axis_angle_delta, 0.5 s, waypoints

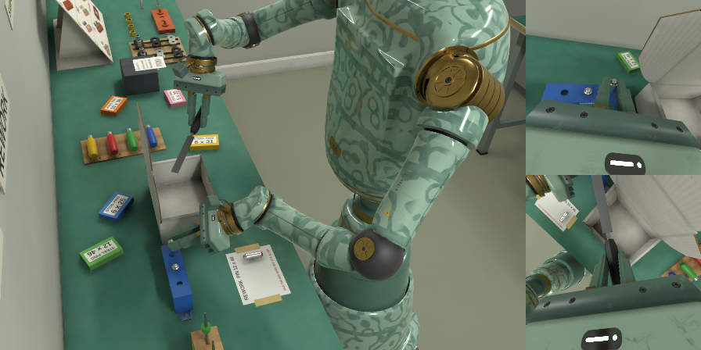R 439 -143 241, 17 27 -95, 86 -52 0, 18. L 545 86 96, 89 -17 -43, -18 -98 0, 13. Base. Camera 616 898 984, -24 -72 -65, -96 29 3

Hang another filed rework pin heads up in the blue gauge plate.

right position: 0.0 0.0 0.0; gripper: 0.0
left position: 0.2 0.0 -1.1; gripper: 0.0
base: 0.0 0.0 0.0
